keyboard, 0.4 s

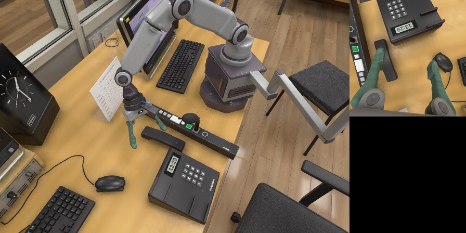R -60 654 433, 31 89 -33, -81 7 -58, 100. Camera 799, 3 78 62, 100 -4 0

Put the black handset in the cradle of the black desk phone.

> a14 f21 w45 k7 q13 l6
